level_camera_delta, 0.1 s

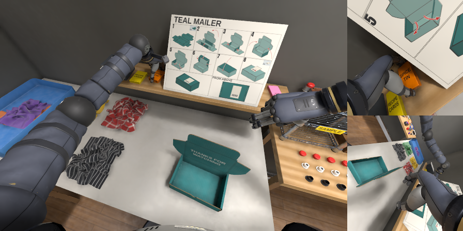R 287 344 252, 0 94 34, -100 0 0, 61, tips 15 9 124, 24 85 125, 6 85 125, -10 40 66, -21 39 60. L -85 421 620, -12 99 8, -47 1 -88, 81, tips 15 1 125, 23 -94 126, 6 -94 125, -9 -40 60, -21 -40 54. Base. Head 0 50. Camera 736, 0 77 64, 100 0 0

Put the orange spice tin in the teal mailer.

R500500500t500500500i500500500m500500500r500500500l500500500 L499495496500500500485t501485501i500508501m500508500r500500499l500499498 B500500500 E499499
